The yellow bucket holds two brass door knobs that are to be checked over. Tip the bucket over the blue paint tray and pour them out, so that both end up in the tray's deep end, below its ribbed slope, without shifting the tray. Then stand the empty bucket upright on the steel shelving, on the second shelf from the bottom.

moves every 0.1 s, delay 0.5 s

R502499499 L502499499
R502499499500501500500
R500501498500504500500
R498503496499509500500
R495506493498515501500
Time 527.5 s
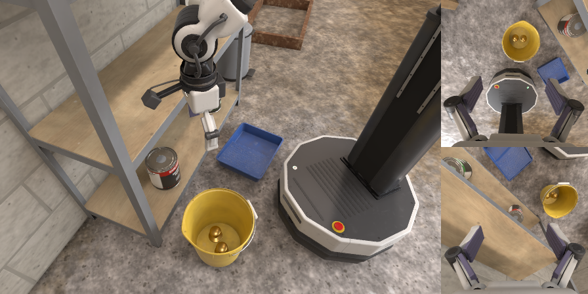C550 R503601475500600500539500408096e516473500 L490610353500600500461500592096e553507353

R492509490498521501500
R488512485497527501500
R485515481495532501500
R483517476494537501500
R481520471492541501500
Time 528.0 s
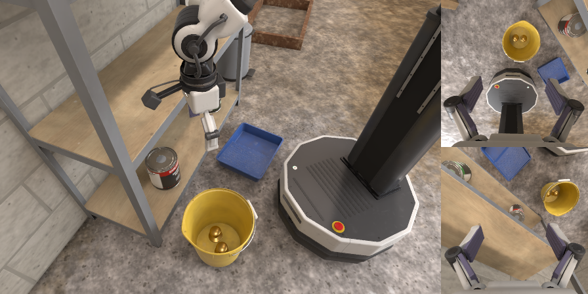C550 R503602474500600499532499405096e515473499 L490610353500600500461500592096e553507353

R478522464490545501500
R477525458488547501500
R477526452485549500500
R479527446483549499500
R481527440480549497500
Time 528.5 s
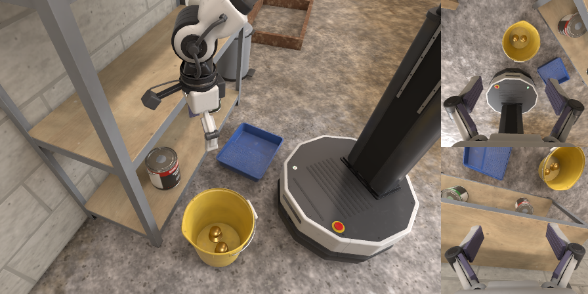C550 R495609466498600493482493402096e510478486 L490610353500600500461500592096e553507353

R485527436477547496500
R489525433475545494500
R494522433474542492500
R499520432474539490500
R503517435474535490500
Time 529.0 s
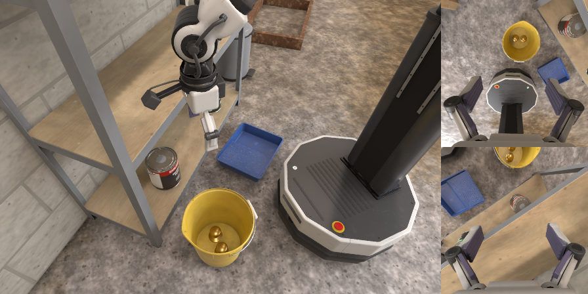C550 R484622444488597478418478447096e505490465 L490610353500600500461500592096e553507353

R506513439475531489500
R509510445476527489500
R510507452478522489500
R510505461482518491500
R509503470486513492500
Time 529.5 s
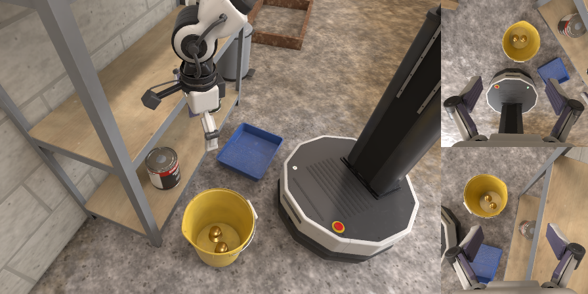C550 R479634413476586455404485522096e508508443 L490610353500600500461500592096e553507353

R507501480490509495500
R504499490494504497500
R503499496
hold
hold
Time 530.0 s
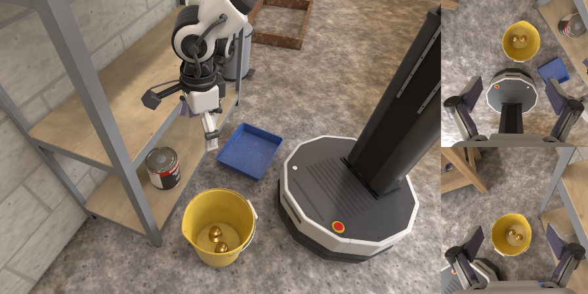C550 R483639389469572438420515558096e514521430 L490610353500600500461500592096e553507353

hold
hold
hold
R502498500
hold
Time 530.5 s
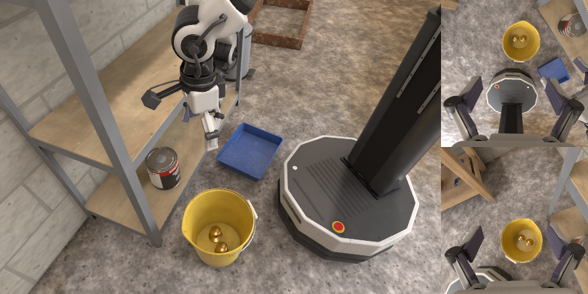C550 R484639385469569435424523561096e516524428 L490610353500600500461500592096e553507353

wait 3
R501500500 L502500500
R501503500e501506500 L502503500e500509499
R501507500e500510500 L502507500e501514498
R502511500e500514500 L502511500e500517499
R501514500e501517500 L502514500e500520498
R502518500e501521500 L502518500e500524498
R501521500e501524500 L502521500e500528498
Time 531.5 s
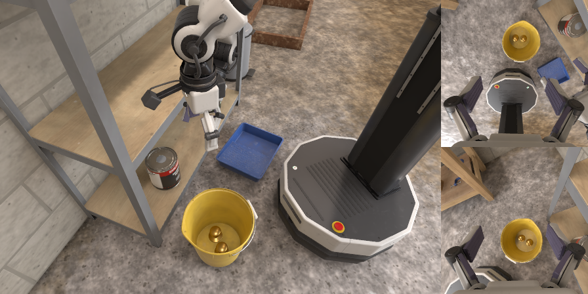C550 R484639385469569435424523560096e516524428 L490611353500600500461500592096e553507353

R501524500e501528500 L502524499e500531498
R501527499e502531500 L502527499e501534498
R501527500e502531500 L502527500e501535498
R501525500e502528500 L502525500e501532498
R501523500e501526500 L502523500e501530498
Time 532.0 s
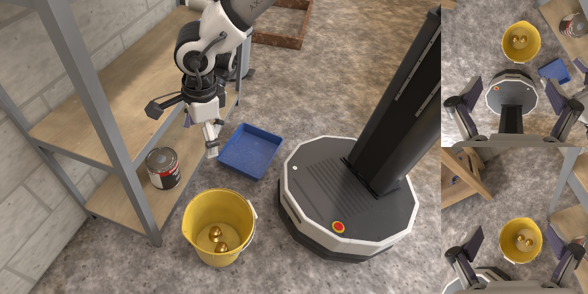C550 R484647385469569435424523561096e516530428 L490618353500600500461500592096e553514353

R502522500e501526500 L502522500e500529498
R502521500e501525500 L502521500e500528499
R501519500e500523500 L501519500e500526499
R501522500e501526500 L501522500e500529499
R501523500e501526500 L502523500e500529499
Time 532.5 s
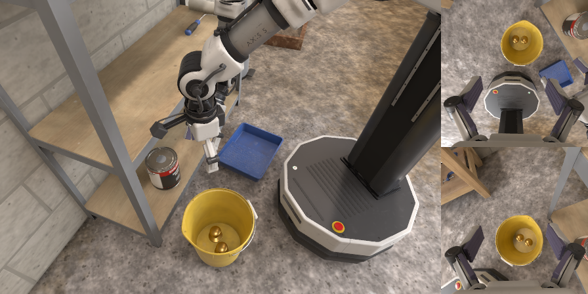C550 R484659385469569435424523561096e516543428 L490631353500600500461500592096e553527353

R501524500e501527500 L502524500e500530498
R501523500e501527500 L502523499e500530498
R501521500e501525500 L502522500e500528499
R501521500e501525500 L502522500e500528499
R501522500e501525500 L501521500e500528499
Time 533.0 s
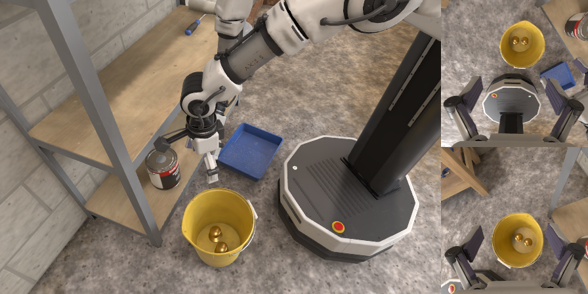C550 R484670385469569435424523561096e516554428 L490642353500600500461500592096e553538353

R501522500e501526499 L502522500e500528499
R501523499e501527500 L501523500e500529498
R501523499e501526500 L502523500e500529499
R501525500e501528500 L502524500e501531498
R501523500e501526500 L501523499e500529498
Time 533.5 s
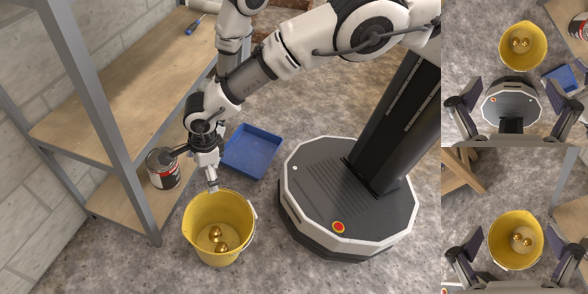C550 R484682385469569435424523561096e516566428 L490653353500600500461500592096e553549353

R501523500e501527500 L501524500e500530498
R501522500e501526500 L502523500e500529499
R501522500e501525500 L502522500e500527499
R501522500e501526500 L501521500e500527499
R501522500e500525500 L501521500e500527499
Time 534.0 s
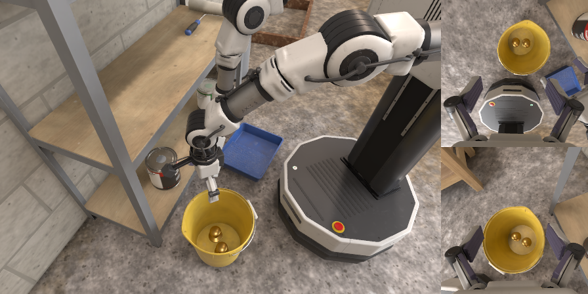C550 R484694385469569435424523561096e516578428 L490665353500600500461500592096e553561353

R501524500e501527500 L501524500e500530499
R501524500e501527500 L502524500e500530499
R501524500e501527500 L502524500e500530498
R501521500e501525500 L501521499e500527499
R501522500e501526500 L501522499e500528498
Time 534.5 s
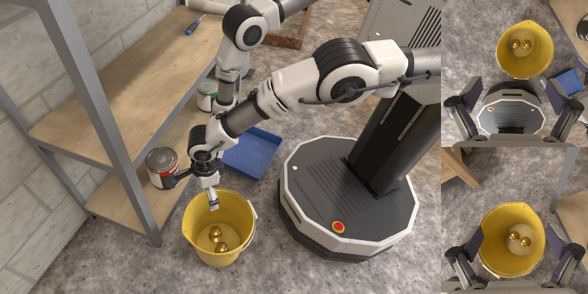C550 R484705385469569435424523561096e516589428 L490676353500600500461500592096e553572353

R501523500e501526500 L502523500e500529499
R500523500e501527500 L502524500e500529499
R500521500e500525500 L501522500e500527499
R501523500e501526500 L501523500e500529499
R501523500e501526500 L501522500e500528499
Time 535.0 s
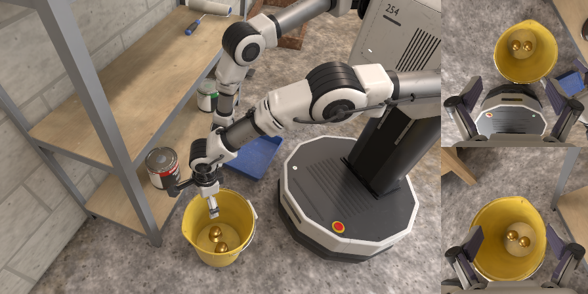C550 R484716385469569435424523560096e516600428 L490688353500600500461500592096e553584353

R501523500e501526500 L502522500e500528499
R500519500e500523499 L501519500e500525499
R501517500e499520499 L501517500e500522500
R501513500e499516499 L501513500e500518500
R501509499 L502509500
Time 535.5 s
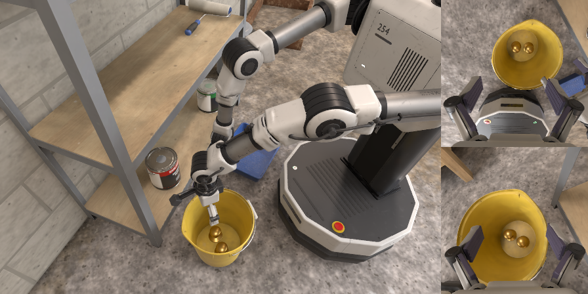C550 R484728385469569435424523561096e516612428 L490699353500600500461500592096e553595353

R501505499 L501505499
R501502500
hold
hold
hold
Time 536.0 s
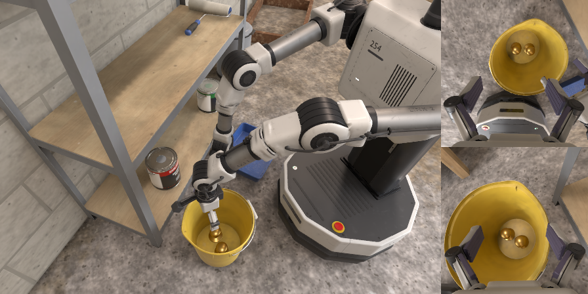C550 R484737385469569435424523561096e516621428 L490708353500600500461500592096e553605353

R494499502 L506499494
R487500504 L512499486
R479503507 L520499473
R475508509 L526499464
R475516510 L530499457
R481523508 L531499457
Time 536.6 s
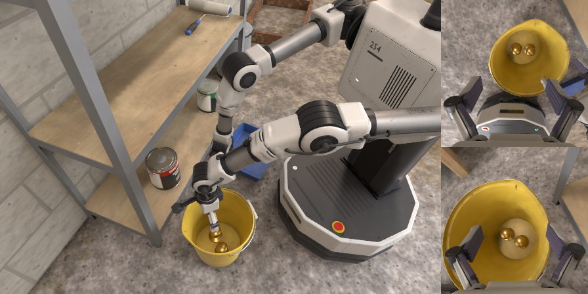C550 R484738385469569435424523561096e516623428 L490709353500600500461500592096e553606353

R489529505 L531499457
R496532502500501501500 L531499457
R500532501 L531499457
R501529500 L530499458
R502521500 L525499466
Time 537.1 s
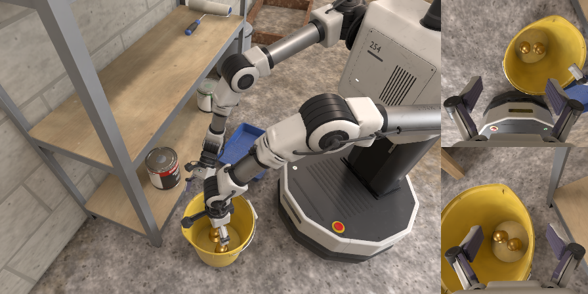C550 R475741388469569434424523560096e515629433 L499709340500600500461500592096e553596346

R502514500 L517499476
L509499488
hold
hold
R502499500
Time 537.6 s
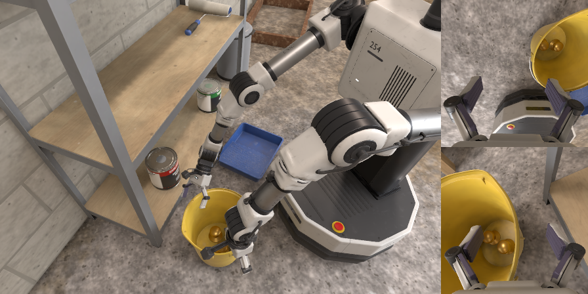C550 R471756390469569435424523560096e523648437 L513709320500600501462499592096e556588331

hold
hold
hold
hold
L501499500
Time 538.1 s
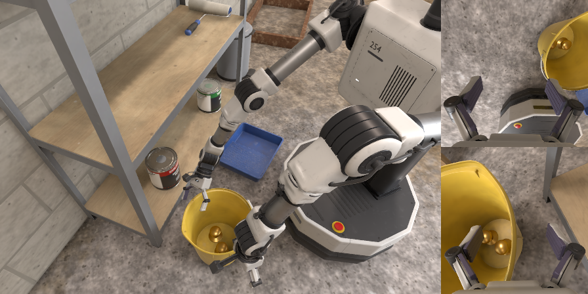C550 R471759390468569435424523561096e527654439 L518709313500600500462500592096e557587326

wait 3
R501498500500500500460
R501498500500500500460
R501498500500500500460
R501499500500500500460
R501498501500500500460
R502498501500500500460
R501498500500500500482
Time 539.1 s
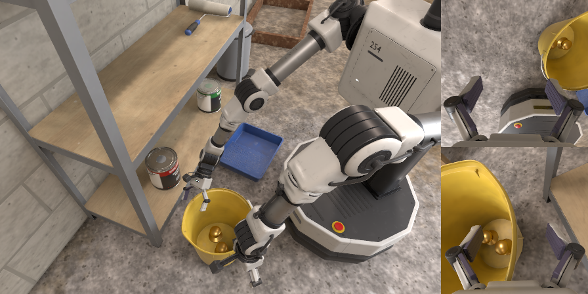C550 R472760390468569435424523561091e527654439 L518709313500600500461500592096e557587326

R502498500
hold
hold
hold
R502494500
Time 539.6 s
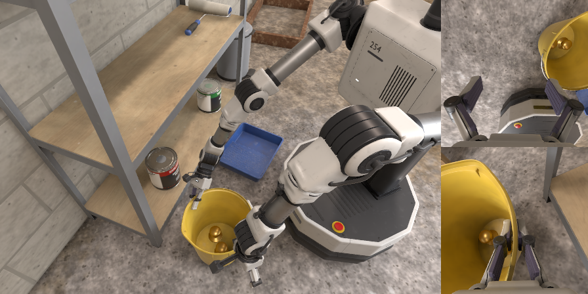C550 R471760390468569435424522561007e527654439 L518709313500600500461500592096e557587326

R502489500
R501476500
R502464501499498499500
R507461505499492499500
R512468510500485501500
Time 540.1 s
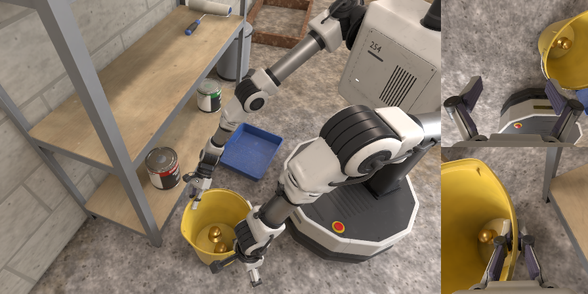C550 R471760390468569435424521561006e527654439 L518709313500600500461500592096e557587326

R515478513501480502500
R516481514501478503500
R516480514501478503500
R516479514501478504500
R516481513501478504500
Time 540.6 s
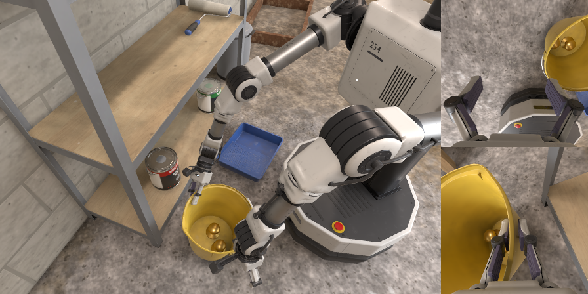C550 R472749391470569435420519557013e519640436 L518709313500600500461500592096e557587326

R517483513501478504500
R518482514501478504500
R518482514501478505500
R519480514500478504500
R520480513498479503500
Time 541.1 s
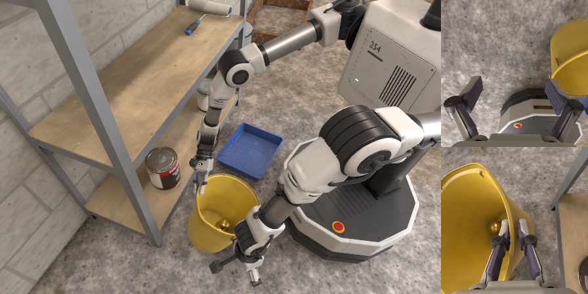C550 R479740397488570429405511528012e513628441 L518709313500600500461500592096e557587326

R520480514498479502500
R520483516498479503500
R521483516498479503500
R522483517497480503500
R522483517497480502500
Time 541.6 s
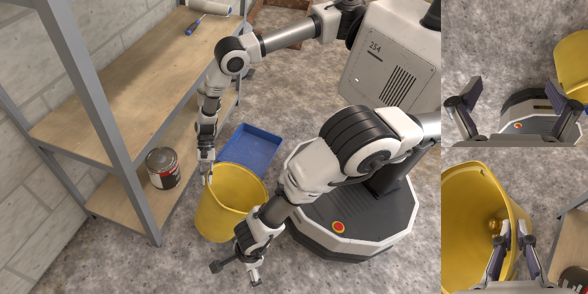C550 R487733403505571430400500492009e509620445 L518709313500600500461500592096e557587326

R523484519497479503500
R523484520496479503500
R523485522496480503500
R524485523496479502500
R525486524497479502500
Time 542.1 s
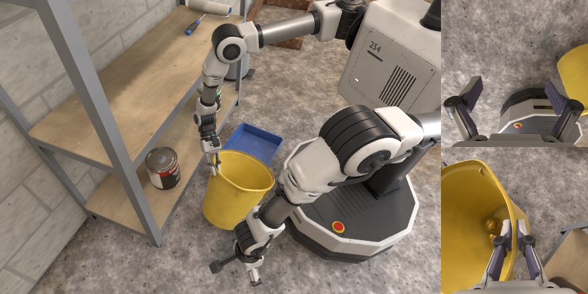C550 R497726410523571433409491459008e507612449 L518709313500600500461500592096e557587326

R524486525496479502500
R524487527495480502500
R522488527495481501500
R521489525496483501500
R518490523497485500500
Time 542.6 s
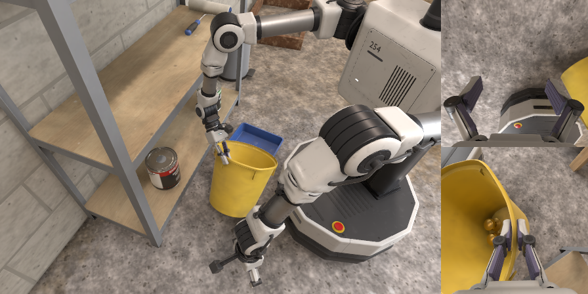C550 R507720420539570440429481432008e505606455 L518709313500600500461500592096e557587326

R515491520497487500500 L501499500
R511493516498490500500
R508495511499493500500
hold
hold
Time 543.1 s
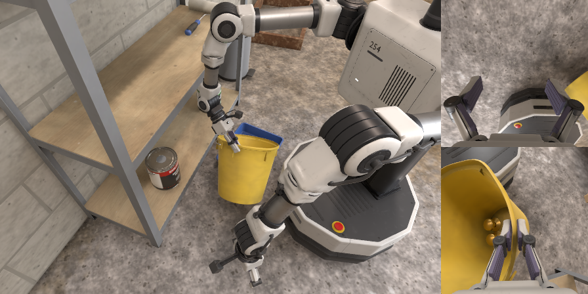C550 R518715432553568449455472415008e505601462 L518709313500600500461500592096e557587326

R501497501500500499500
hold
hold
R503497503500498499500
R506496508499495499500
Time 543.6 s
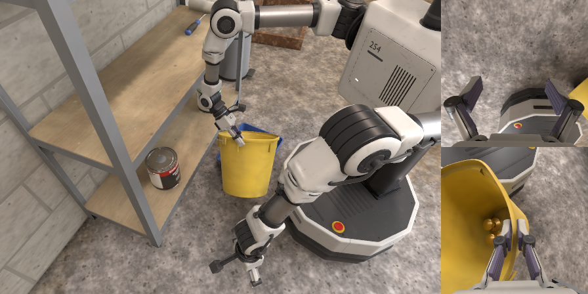C550 R522714437559567454466469411008e505600465 L518709313500600500461500592096e557587326

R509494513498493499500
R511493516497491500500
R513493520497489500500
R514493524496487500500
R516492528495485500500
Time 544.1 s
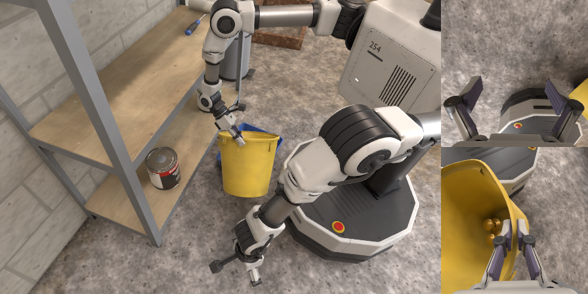C550 R522714438559567455467468411008e505600466 L518709313500600500461500592096e557587326

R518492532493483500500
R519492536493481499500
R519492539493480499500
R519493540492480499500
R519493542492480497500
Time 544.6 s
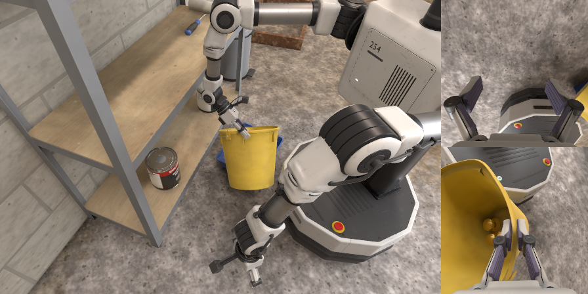C550 R528712448566565462484463409008e505599471 L518709313500600500461500592096e557587326

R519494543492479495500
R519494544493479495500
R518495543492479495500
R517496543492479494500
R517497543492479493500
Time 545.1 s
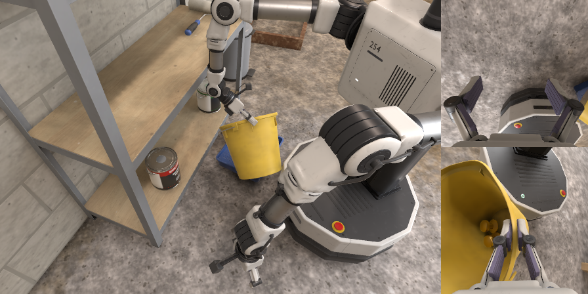C550 R536709465574562475512451414008e506597481 L518709313500600500461500592096e557587326

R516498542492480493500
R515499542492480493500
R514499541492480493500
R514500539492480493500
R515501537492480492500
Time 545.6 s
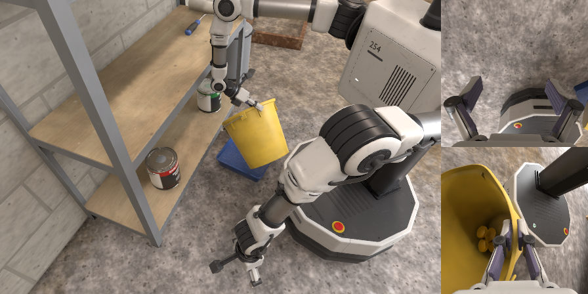C550 R544708486583556494535439429008e508599492 L518709313500600500461500592096e557587326

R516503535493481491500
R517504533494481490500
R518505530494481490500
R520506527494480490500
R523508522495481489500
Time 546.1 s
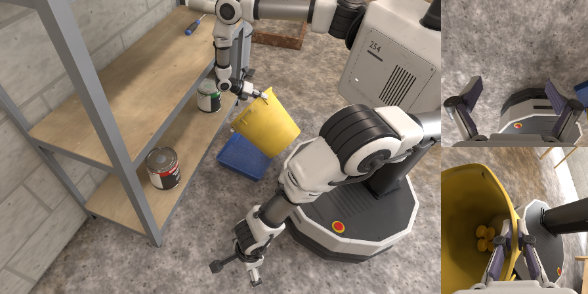C550 R551709505587547515548427451008e510604497 L518709313500600500461500592096e557587326

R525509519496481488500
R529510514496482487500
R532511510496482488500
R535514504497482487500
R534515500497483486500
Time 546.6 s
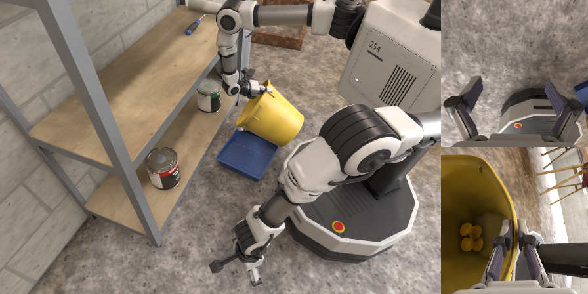C550 R559713520584538538549417474010e511612496 L518709313500600500461500592096e557587326

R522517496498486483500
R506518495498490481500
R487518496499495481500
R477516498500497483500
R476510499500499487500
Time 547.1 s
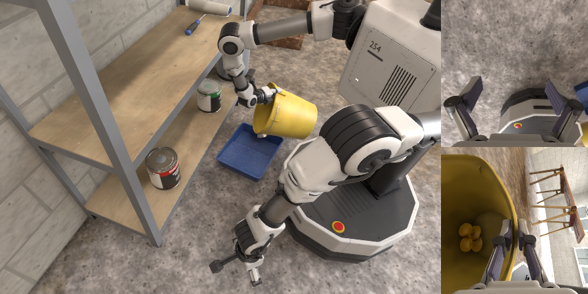C550 R573720525574525562538408492010e511628485 L518709313500600500461500592096e557587326

R483506499500498490500
R492501500500499493500
R498498500501499495500
hold
hold
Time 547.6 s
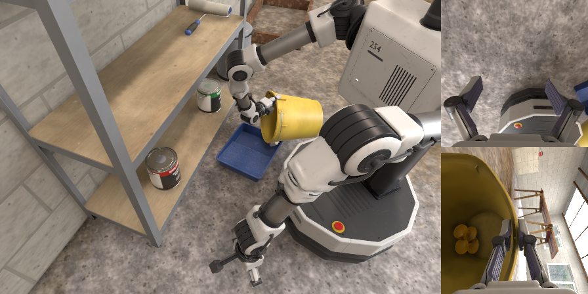C550 R571729524571508570513401498011e518647472 L518709314500600500461500592096e557587326

R501497500
R497497501500502495500
R490497503500504492500
R484496505500506489500
R482496507500506488500
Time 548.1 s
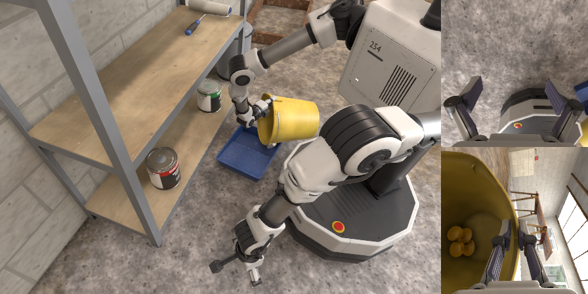C550 R568730524570505571509400498011e520651470 L518709313500600500461500592096e557587326

R501496504500504490500
R536497499
R536497498
R493496501
R475497502
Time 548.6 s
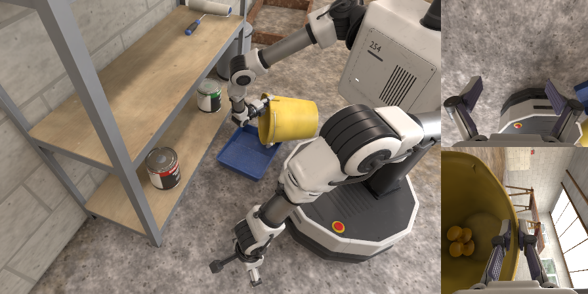C550 R564730525576500566501400499011e521652472 L518709313500600500461500592096e557587326

R509498499
R526497498
R491495501
R475496502
R510498499
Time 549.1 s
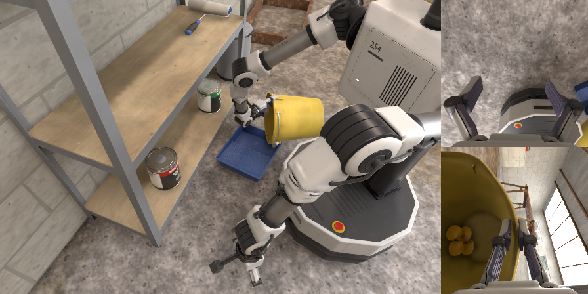C550 R566730526577496564496400499011e523655473 L518709313500600500461500592096e557587326

R527497498
R492496501
R475497502
R510498499
R534497497
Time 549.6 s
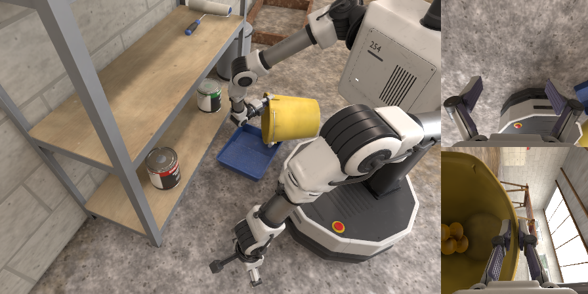C550 R565730526577497563497400499011e523655474 L518709313500600500461500592096e557587326

R513496499
R485497501
R484498501
hold
R501497500
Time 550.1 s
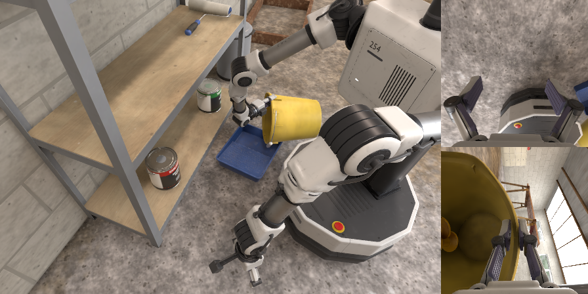C550 R570730525577497564498400498011e523655474 L518709313500600500461500592096e557587326

hold
R497497501500500497500
R481497502500500496500
R471498503500500495500
R500499500
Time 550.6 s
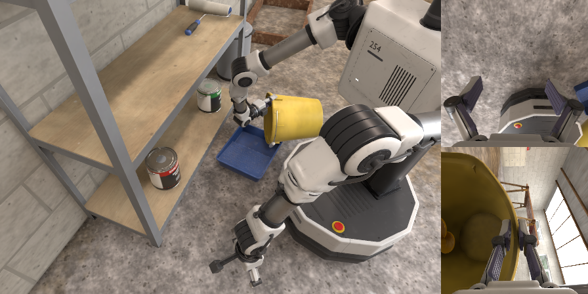C550 R568730525577496564497400499011e523655473 L518709313500600500461500592096e557587326

R533499497
R515497498500499496500
R475496502
R487497501
R526497498
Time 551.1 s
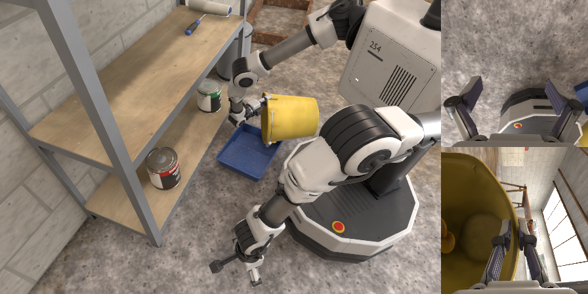C550 R561730526577495563494400499011e524656474 L518709313500600500461500592096e557587326

R514497499
R476496502
R487498501500501497500
R525498498
R514498499
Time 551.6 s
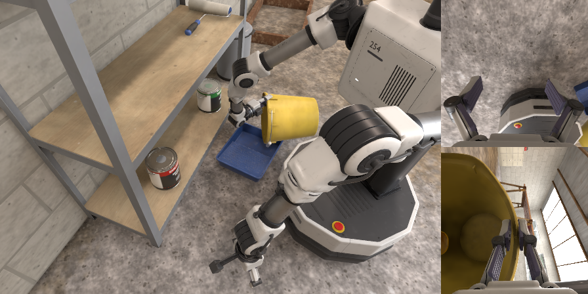C550 R564730526577494564494400498011e524656474 L518709313500600500461500592096e557587326

R475496501
R487498500
R527498498500500499500
R528498498
R497498500
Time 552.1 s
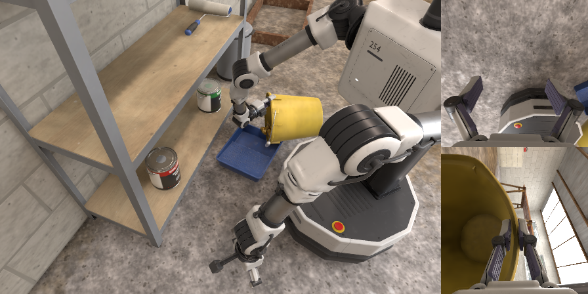C550 R569730526576493564492400498011e524657473 L518709313500600500461500592096e557587326

R481499501
hold
R499498500
hold
hold
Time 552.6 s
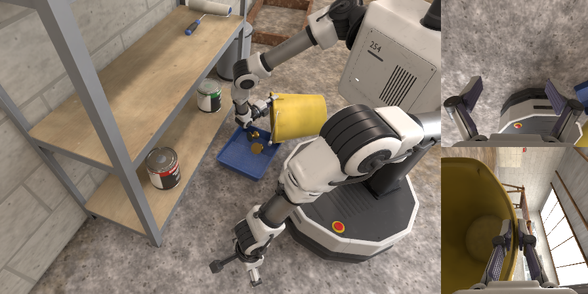C550 R569730526576492564491400499010e524657473 L518709313500600500461500592096e557587326

R501498500499500498500
R501498501
R503497505499502498500
R507496511499504499500
R512494521499508501500
R517492530498512503500
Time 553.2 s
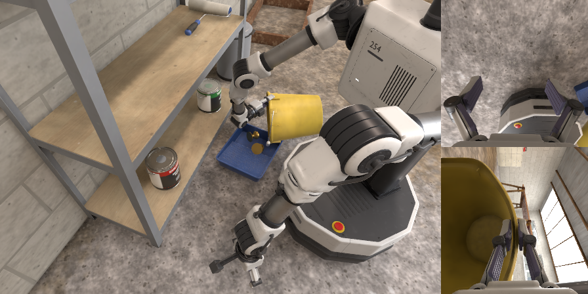C550 R565730526577493564492400499010e524657474 L518709313500600500461500592096e557587326

R519490536498516504500
R520489537498518505500
R519489535498518506500
R516489531498518506500
R513490525499518506500
